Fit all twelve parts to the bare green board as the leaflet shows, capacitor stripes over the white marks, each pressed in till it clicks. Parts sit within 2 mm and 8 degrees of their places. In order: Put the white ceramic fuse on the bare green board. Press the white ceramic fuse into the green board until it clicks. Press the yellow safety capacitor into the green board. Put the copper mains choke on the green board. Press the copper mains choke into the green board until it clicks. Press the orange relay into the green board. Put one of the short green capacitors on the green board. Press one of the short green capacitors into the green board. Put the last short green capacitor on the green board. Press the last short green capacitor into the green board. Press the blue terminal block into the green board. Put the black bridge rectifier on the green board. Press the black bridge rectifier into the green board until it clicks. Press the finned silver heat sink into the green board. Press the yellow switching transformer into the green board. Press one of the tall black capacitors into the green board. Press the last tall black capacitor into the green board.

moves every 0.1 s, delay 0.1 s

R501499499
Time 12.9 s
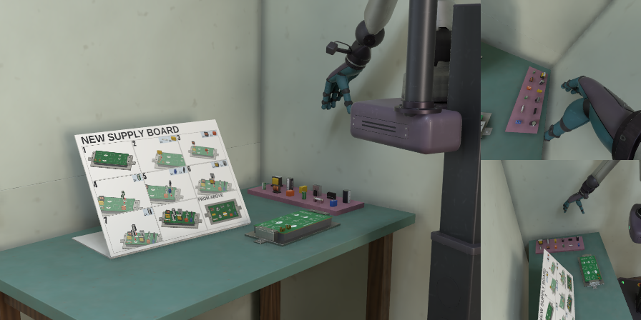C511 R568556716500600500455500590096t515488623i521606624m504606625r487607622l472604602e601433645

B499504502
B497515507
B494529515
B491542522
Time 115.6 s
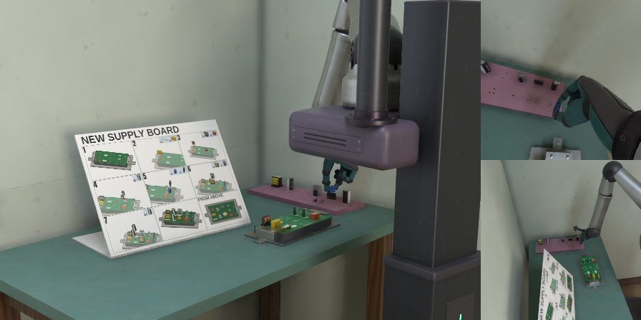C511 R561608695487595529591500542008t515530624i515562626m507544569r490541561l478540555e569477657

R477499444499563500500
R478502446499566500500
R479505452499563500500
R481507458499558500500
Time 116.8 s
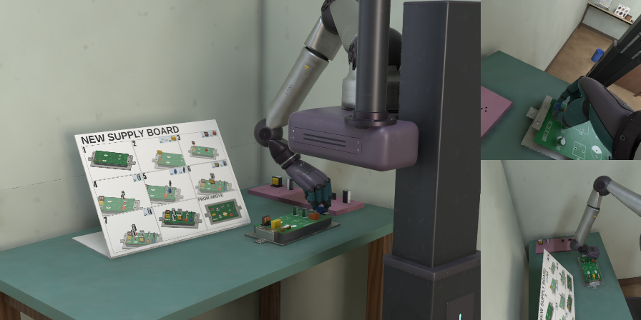C511 R551616669521595523573500432008t515530624i515562626m507544569r490541561l478540555e561492663

hold
R500500499
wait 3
R501500499
R501501498
hold
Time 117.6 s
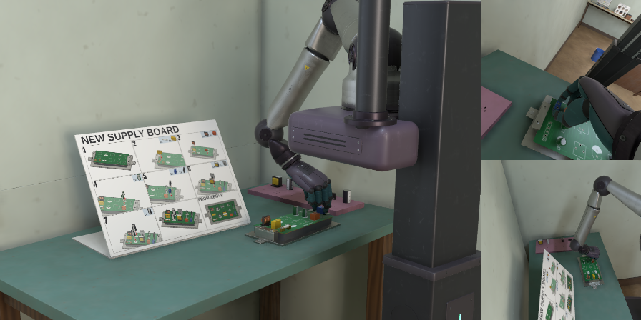C511 R551616669521595523573501432008t515530624i515562626m507544569r490541561l478540555e561493663

R501501498
hold
hold
R500500499
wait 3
R501501499
hold
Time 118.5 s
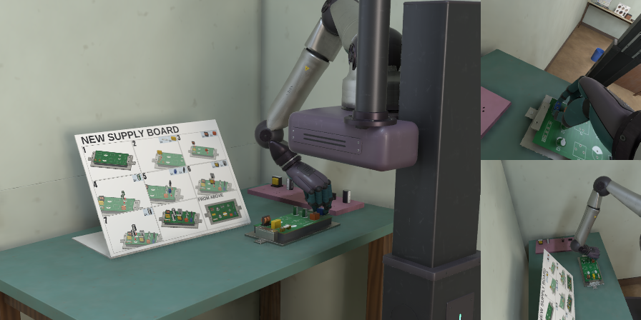C511 R551617668521595523573501432008t515530624i515562626m507544569r490541561l478540555e561493663

hold
R500501500
R500502499
R500502499
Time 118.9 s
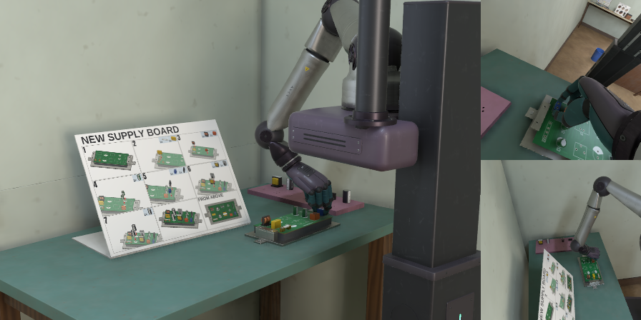C511 R551617669521595523573501432008t515530624i515562626m507544569r490541561l478540555e561494663

R501502499
hold
hold
hold
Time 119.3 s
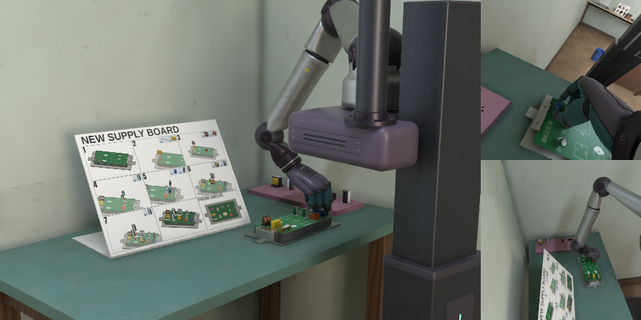C511 R551618669521595523573501432008t515530624i515562626m507544569r490541561l478540555e561494663

R500500499
Rt500507498i501493498
R500501499t501520493i503481493
R500502499t503533485i506468484m500500498r500501499l500500499
R500505499t505538481i508463479m500500497r500501497l501501498
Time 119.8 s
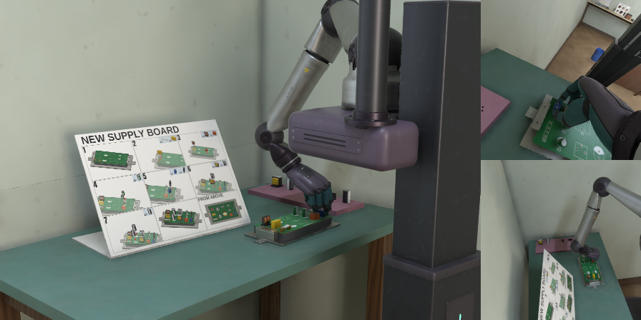C511 R551618669521595523573501432006t515532624i515561625m507544569r490541561l478540555e560494663

R500508499
R501510499t505537481i508462479m500500497r500501497l500501498
R501512499m500500497l500500498
R501510499500500500500i508462478r499501498l500501498
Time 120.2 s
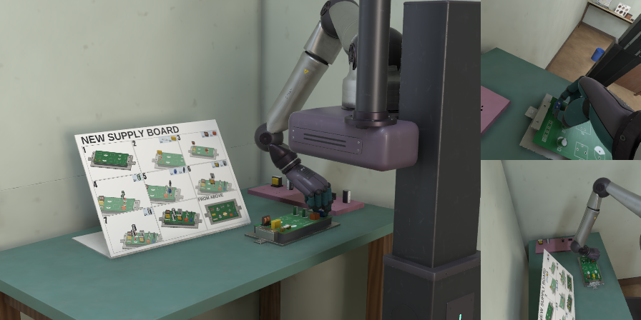C511 R551619669521595523573501432005t516533623i516561625m507545565r490542558l478541553e560495663

R501508499
R501503499
R501498499
R501496499
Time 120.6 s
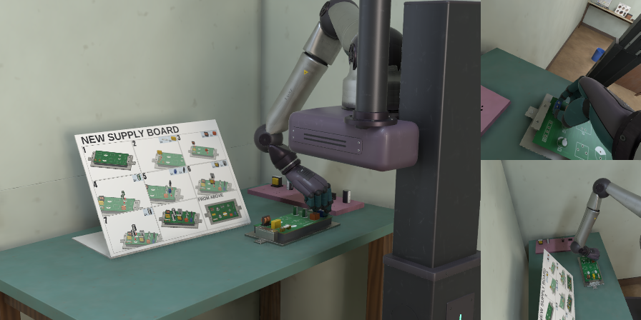C511 R551619668522595523573500432005t516533623i516561625m507544563r490543556l478542551e560495663

R501495499
hold
hold
hold
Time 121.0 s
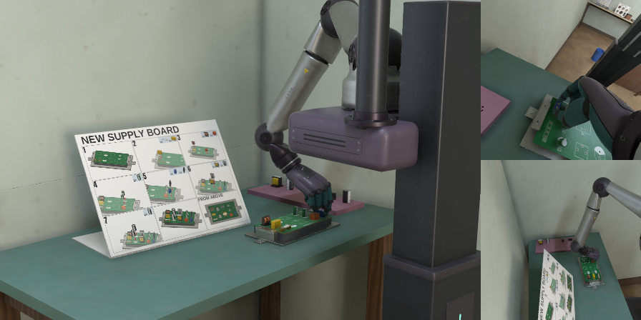C511 R551618669521595523573500432005t515532624i516560625m507544563r490543556l478542551e560494663

R500497499t504529488i506471486
R500498499t501511497i502489497
Rt500499500i500501500
R500496499
R500486500500499500500
R502475503499497501500
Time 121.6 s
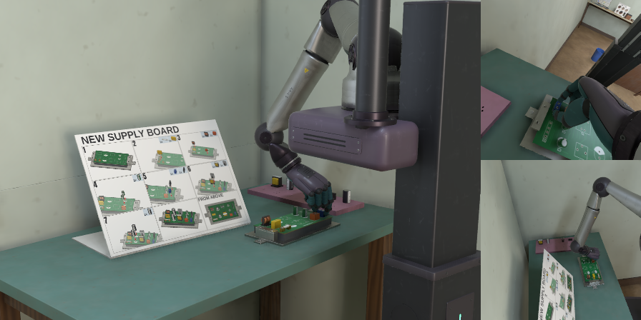C511 R551618669521595523573500432009t515530624i515563625m507544563r490543556l478542551e560493663

R507468519497489502500t500501500m499499511r500497510l501497508
R513467537494479504500t500503499i500496499m499499509r500497508l501497507
R519474558490466506500i500497499m500500505r500499505l500499504
R523482572485455507500t500501500i500499500m500501503r500500502l500500502
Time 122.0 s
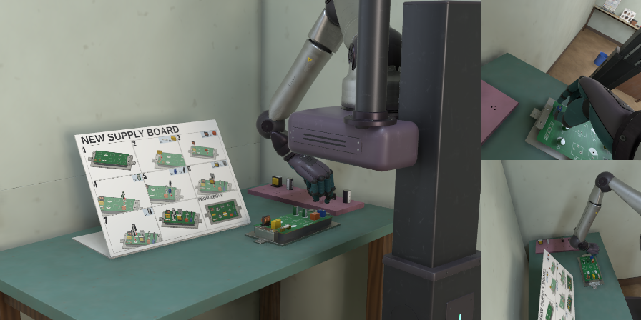C511 R553608675515596522582500442005t515532623i516560625m506543572r490540564l479539558e566485661

R525490581481445505500t500501500i500499500m500501500r501500500l501500500
R525494583479439503500m500500499r500500499l501500499
R524498581478436499500t500502500m500500497r500500497l500500498
R522502576479437496500t500498501i499503501m500500502r500500502l500500502
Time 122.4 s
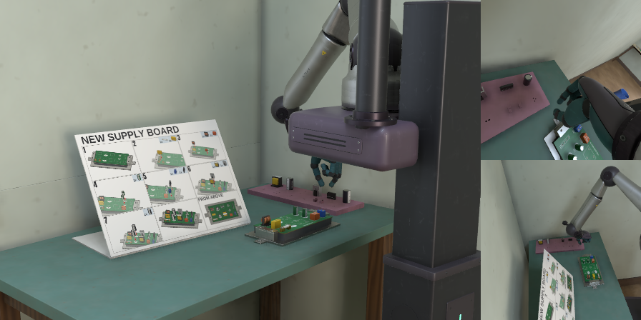C511 R560605700500600505600500497003t515533623i516559624m506544571r490540563l479539557e574485660

R518505567482442493500m500500502r500500502l500500502
R515509556486450492500m500500502
R510512540490462493500i500501500m500500502r500500501l500500501
R506514525494475495500r500500501
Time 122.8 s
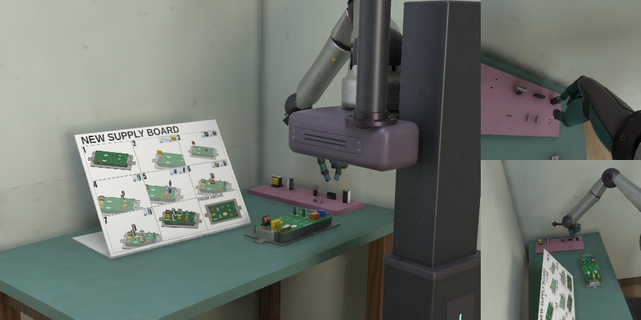C511 R567607720509599487583500555006t515532624i515562626m506544573r490540565l479539559e576491662

R503513513497486497500
R501510505
hold
hold
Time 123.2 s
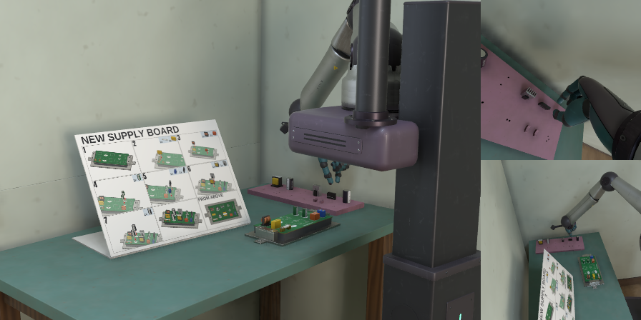C511 R568611725514598484573500568007t515531624i515562625m506544574r490540566l479539560e576494663

hold
hold
R498506500
R497512502
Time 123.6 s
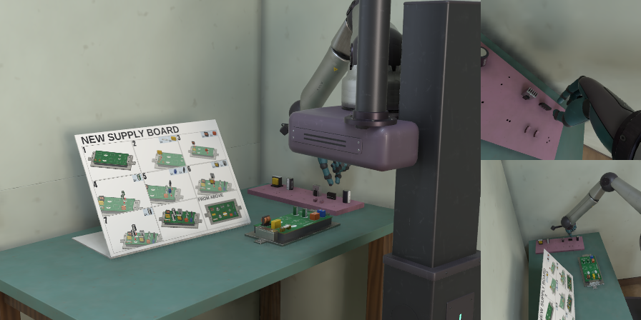C511 R568611725514598485573500568007t515531624i515562625m506544574r490540566l479539560e576494663

R496519503
R496521503
R497520501
R499515500501499500500
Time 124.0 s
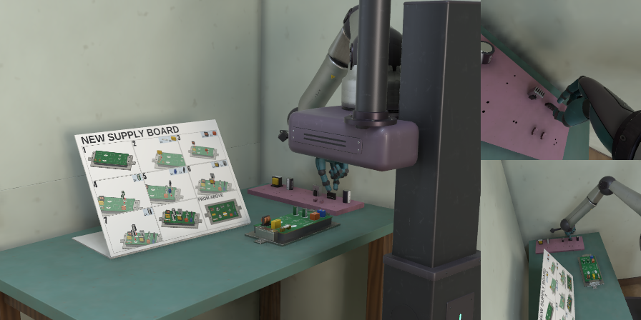C511 R567618726514598484573500568007t515531624i515562625m506544574r490540566l479539560e574500664

hold
R500504499
R500501499500500500500
Rt500505500i500495500
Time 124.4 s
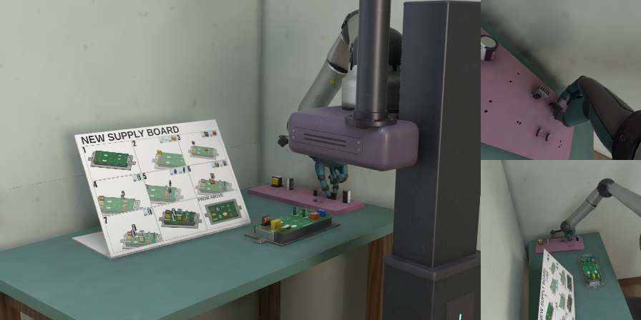C511 R567620726515598485572500569007t515531624i515562625m506544574r490540566l479539560e573502664

hold
Ri501495500
Rt500504500i501495500
Rt500504500i501495500
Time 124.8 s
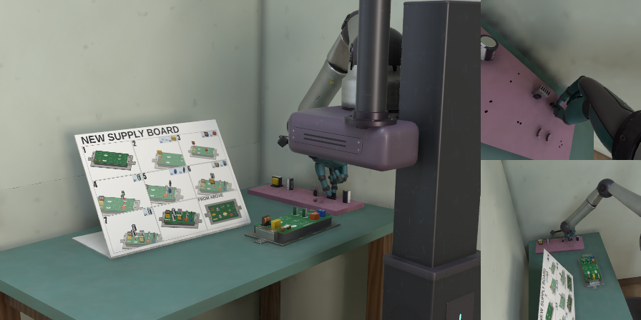C511 R567620726514598485573500569000t515536624i516556626m506544574r490540566l479539560e573502664

Rt500504500i500495500
Rt500503499i500496499m500500499l500500499
Rt501504498i501495497m500500497r500500498l500500498
Ri501496498r500500497l501500497
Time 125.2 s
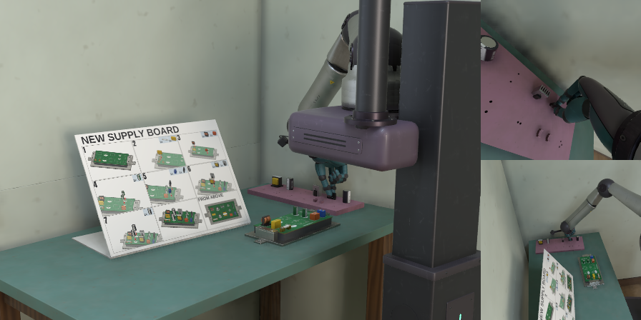C511 R567620726514598485573500569000t515537625i516555626m506544574r490540566l478539559e573502664

Rm500500497r500500497
Rt500504499m500500497r500500497l500501498
hold
hold
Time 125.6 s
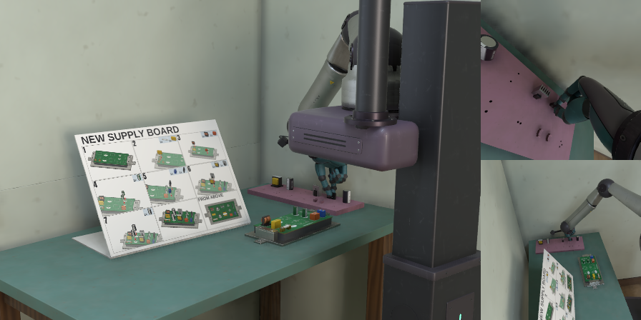C511 R567620726514598485573500569000t515537624i516555626m507544570r490540562l479540556e573502664

R500489499
R500478498
R498469495500497500500
R497467491500493500500
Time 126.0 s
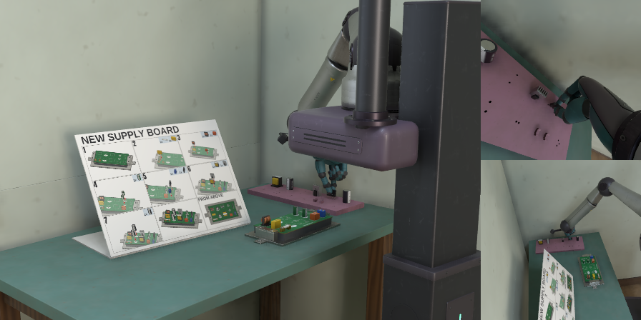C511 R567617726514598485572500569000t515537624i516555626m507544569r490540561l478540556e574500664

R493473484500485500500
R490480477500478500500e509466490
R487487471500469500500e509467489
R486491467500461500500e509468488
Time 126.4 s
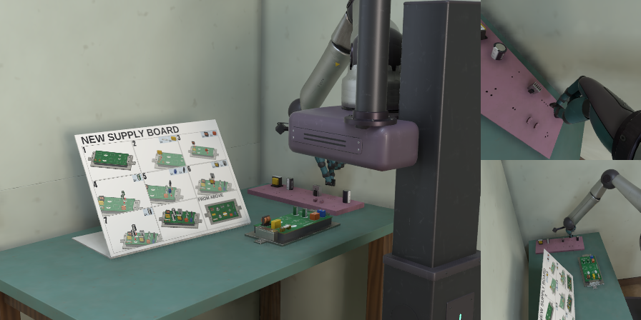C511 R564608721518598489556499583000t515537624i516555626m507544569r490540561l478540556e577487661

R486494464500454500500e513471487
R486496462500448500500e522475486
R485498461500443500500e536482485
R485500460500438500500e550492484
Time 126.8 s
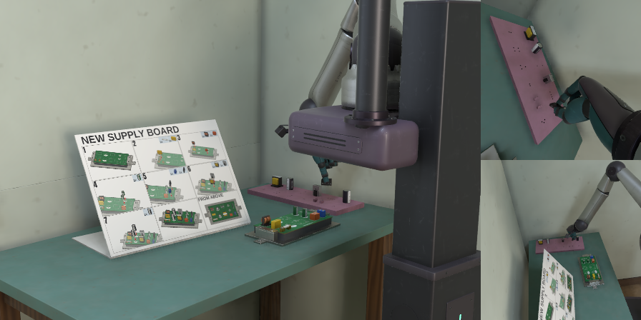C511 R560607711522598500506499600000t515537624i516555626m507544569r490540561l478540556e582478656

R485500460500435501500e563502481
R485500461500432501500e574510476
R486500462500431501500e579520472
R488500463500430501500e582531467
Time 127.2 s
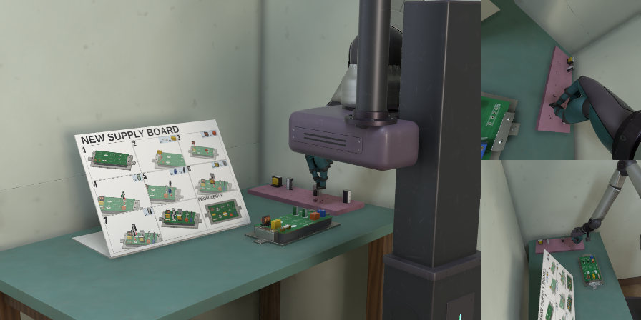C511 R554607699516598513438499579000t515537624i516555626m507544569r490540561l478540556e602479650

R490500465501431501500e578541466
R492500467501432501500e568550468
R492500471501434502500e552552475
R493501473501437501500e534550485
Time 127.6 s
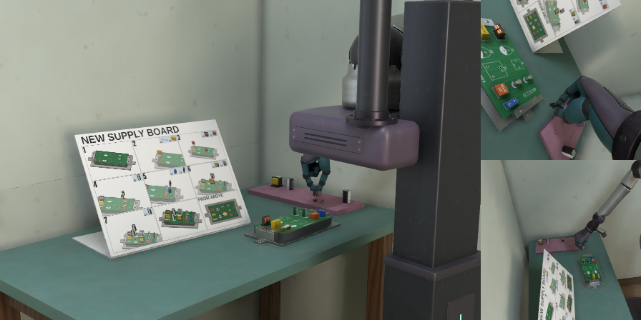C511 R550607689504598521403499524000t515537624i516555626m507544569r490540561l478540556e619488642

R494503476501442501500e518544495
R494504478500447501500
R493505481499454501500
R493506483499460501500
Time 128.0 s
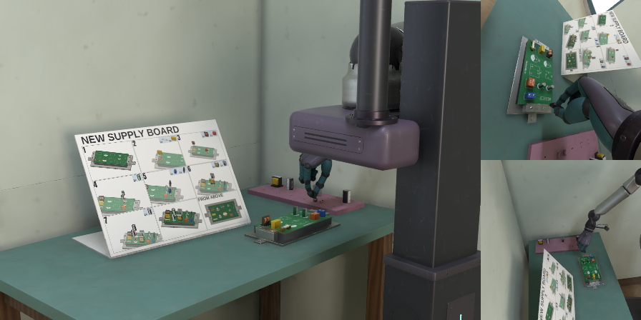C511 R547609681490598519410499457000t515537624i516555626m507544569r490540561l478540556e627504640

R493508486499468501500
R495510489500476500500
R497514492500485500500
R498516495
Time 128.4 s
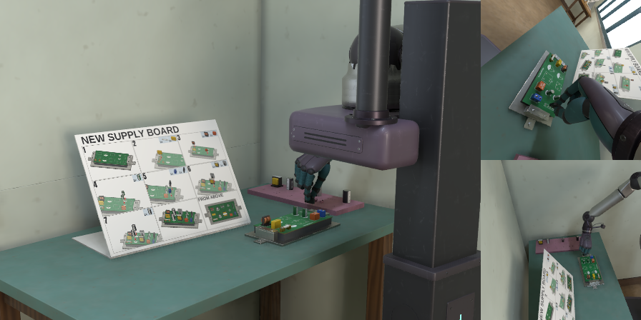C511 R545612677484598515427498432000t515537624i516555626m507544569r490540561l478540556e623509644

R499513497
R498508499
Rt501503499m500500499r500501499l501500499
R499501500
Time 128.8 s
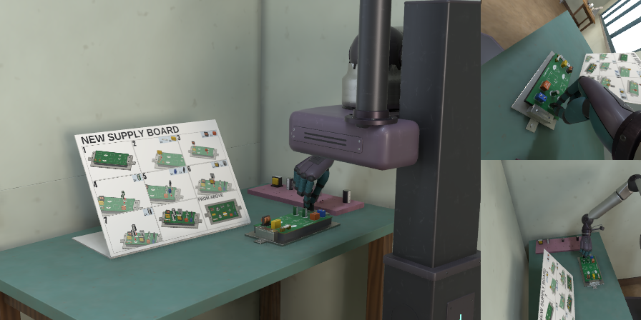C511 R544615677483598514429498430000t515537624i516555626m507544569r490540561l478540556e622511645

hold
R499500499
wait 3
R499500499
R497500500
hold
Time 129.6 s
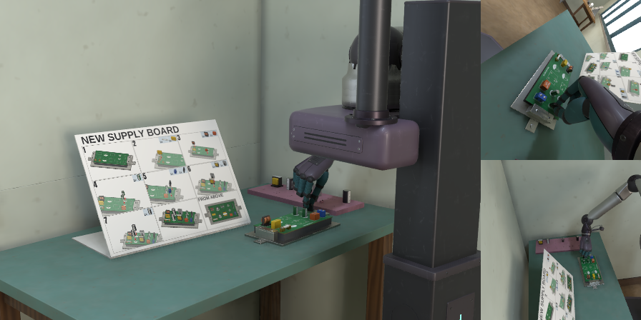C511 R544616677483598514429498430000t515537624i516555626m507544568r490541561l479540555e622512645

R497500500
hold
R499500499
hold
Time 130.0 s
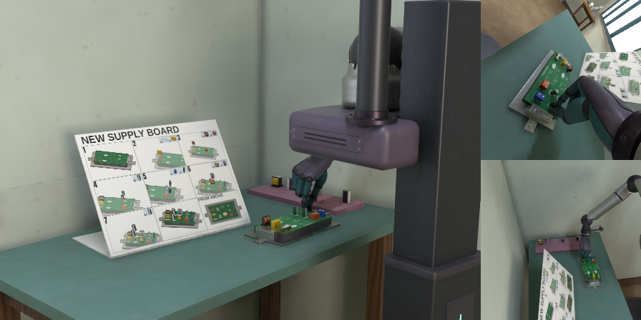C511 R543616677484598514429498430000t515537624i516555626m507544568r490541561l479540555e621512646

hold
R500500499
R499500499
R499501499
hold
R500501499
R500501499
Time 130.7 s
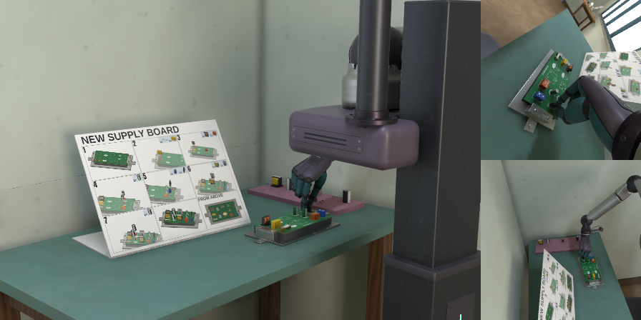C511 R543616677484598514429498430000t515537624i516555626m507544568r490541561l479540555e621512646

R500502498
R500502498
hold
hold
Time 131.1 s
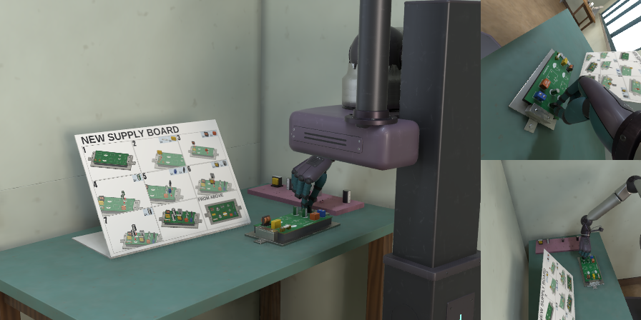C511 R543617677483598514429498430000t515537624i516555626m507544568r490541561l479540555e621513646

hold
Rt501503499i500498499
Rt500501500i500499500
Rt500499500i500501500
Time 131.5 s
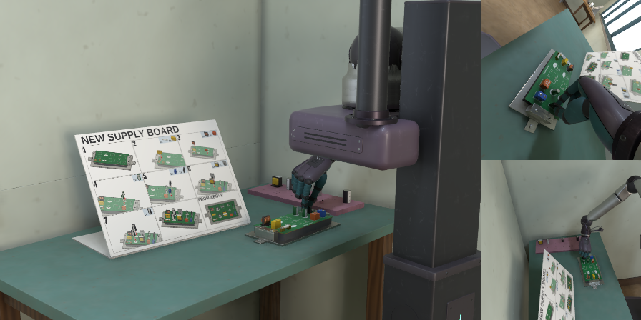C511 R543617677483598514429498430000t515537624i516555625m507544568r490541561l479540555e621513646

Rt500497500i500503500
Rt500496500i500504500
hold
Rt500499500i499504500m500500502r500500502l500500502
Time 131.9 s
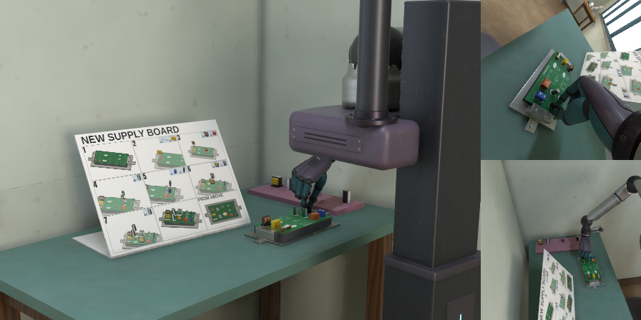C511 R543617677483598514429498430003t515534624i516558626m507544568r490541561l479540555e621513646

Rl500499502
R500499499m500500502r500500503l500499503
R500494499m500500502
R500490499m500500502r500500502l500500502
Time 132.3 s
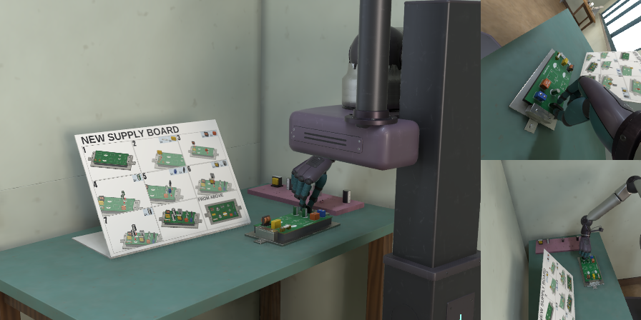C511 R543617677483598514429498430005t515533624i516561625m507544571r490541563l479539558e621513646

R500489499m500500502r500500502
Rm500500502l500500501
Rr500499501
Rm500500501
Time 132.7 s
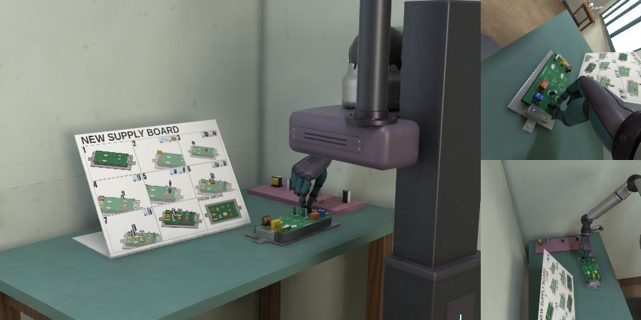C511 R543615677483598514429498430005t515533624i515561626m507544573r490541565l479539559e621511646

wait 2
R499497499t500504500i501495500
R499495500
R499495501498499502500t500504500i501494500
R500498501495498505500t500504500i500494500
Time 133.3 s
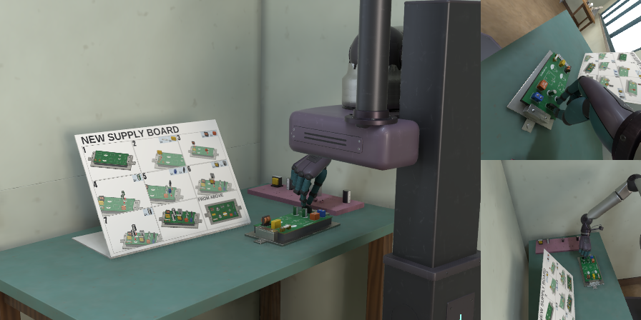C511 R543614677483598514429498430000t515536624i516557626m507544574r490540566l479539559e621510646

R501505501t500504500i500495500
R502512501t500504500i500496499
R502515500t500504500
R502514500t501507498i502491497
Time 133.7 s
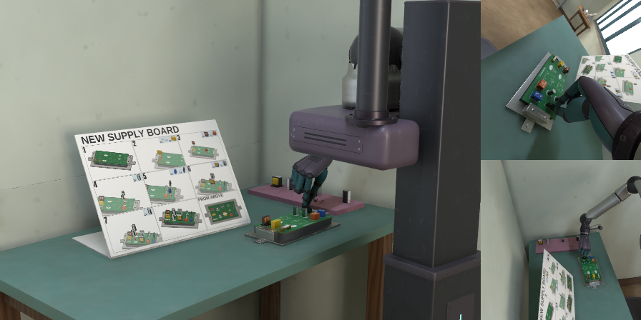C511 R543615678479597510430492429000t515540624i516553626m507544574r490540566l479539559e621514646

Rt502505498i502489497m500500499r500501499l500500499
Rt502505498m500500498r500501498
Rl501500498
R501511500
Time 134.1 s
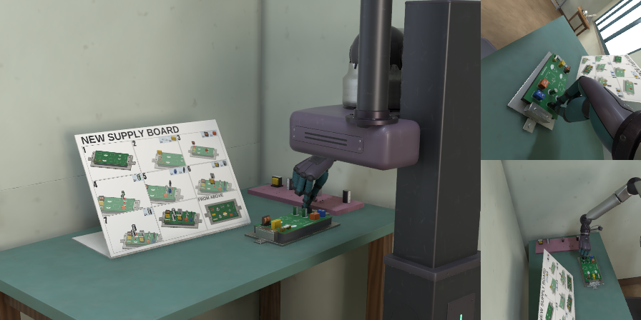C511 R543616678478597510430491429000t513540624i516554626m507544572r490541564l479539558e621516646

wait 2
R501498501t501503499i501494498
R502487504500502499500t501500500i500500501
R505477520500510499500t500498500i500502500
R509471538501521499500t500495500i500505500e508483493
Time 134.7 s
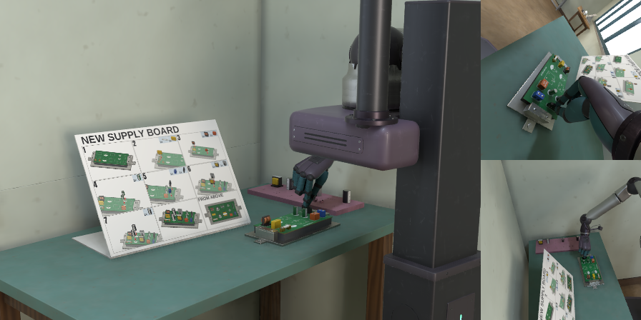C511 R543614679479597510429492430000t514540624i517554626m507544572r490541564l479539557e622513645

R513474557501536498500t500487500i498514500m500500501r500500501l500500501e509487492
R515482569501548498500t501484501i499517500m500500502l500500502e506487494
R516490578501559497500r500500502e500486499
R516495581501565497500i500506499e490478506
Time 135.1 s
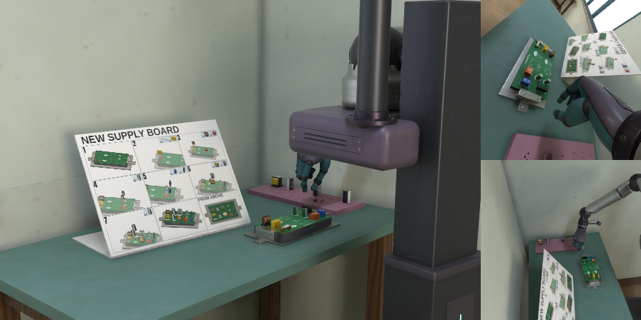C511 R548607697487598517408494462015t514527624i515569626m507544573r491541565l479539559e623509644

R516499580501569496500
R514502575500568497500
R513504567500563497500
R511506557501555497500
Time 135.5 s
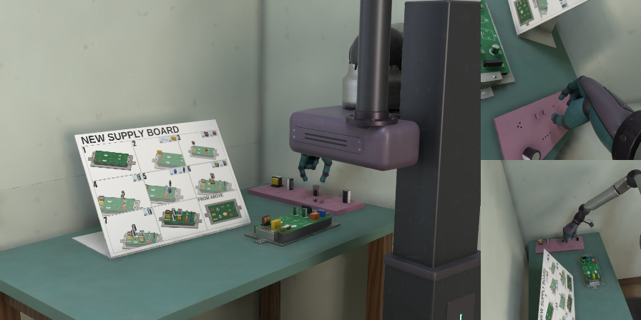C511 R553607719503598519403498524020t515523625i516572625m507544574r491541566l479539559e617502648

R509508542502541498500
R506510528502528498500
R504510515
R502508506501507499500
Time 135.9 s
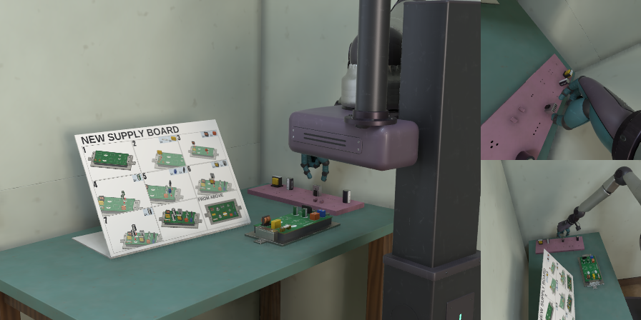C511 R557611735514598514429500570021t515522625i516572625m507544574r491541566l479539559e597494657

R500505501
hold
hold
hold
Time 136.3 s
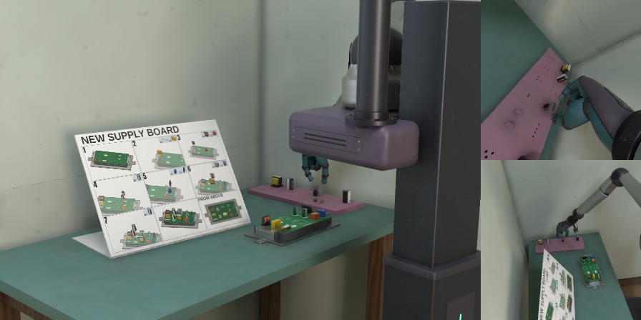C511 R557612736515598514431500573021t515522625i516572625m507544574r491541566l479539559e596495658

R500503499
R500506499
R499510499
R499511499
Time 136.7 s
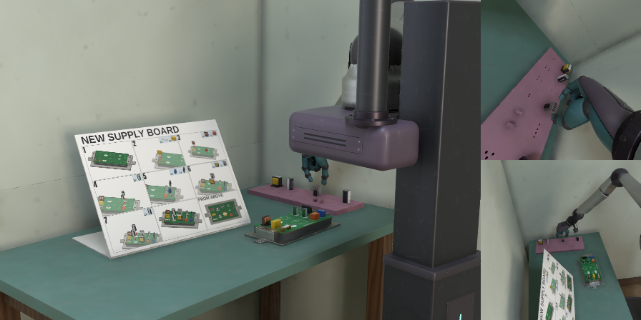C511 R557614736515598514431500573021t515522625i516572625m507544574r491541566l479539559e596496658

R499511499
R500508499
R500504499
hold
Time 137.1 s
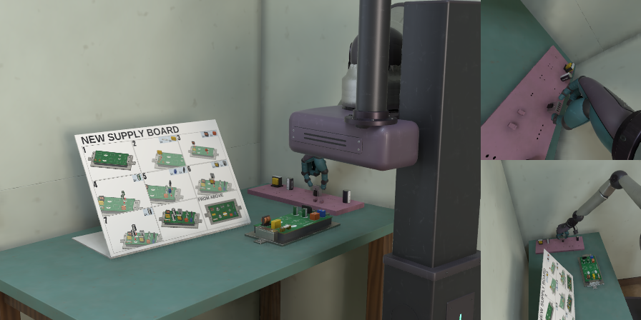C511 R557617736515598514431500573021t515522625i516572625m507544574r491541566l479539559e596499659

hold
R500500499500501500500t500507499i499496500
hold
Ri500496500
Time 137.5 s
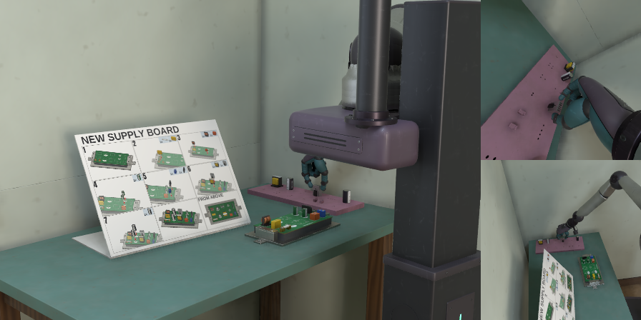C511 R557618736515598514432500573015t515527624i515569625m507544574r491541566l479539559e595499659

Rt500503500i500495500
Rt500503500
R499499498i500495500
Rt501501500i501498500
